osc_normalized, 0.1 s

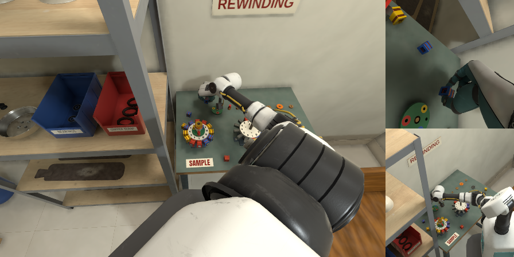R 448 -563 853, 16 -31 -94, 89 46 0, 6, tips 15 31 124, 16 62 125, 6 44 69, -10 40 60, -21 40 55. Base. Head -45 55. Camera 42 -57 1528, 40 -40 -82, -71 -71 0

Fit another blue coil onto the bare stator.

[-0.041, 0.012, 0.017, 0.000, 0.001, -0.095, 1.00, 0.000, 0.000, 0.000, 0.000, 0.000, 0.000, 0.000, 0.000, -0.011, 0.001, 0.006, -0.010, 0.001, -0.001, -0.007, 0.000, 0.000, 0.000, 0.000, 0.000]
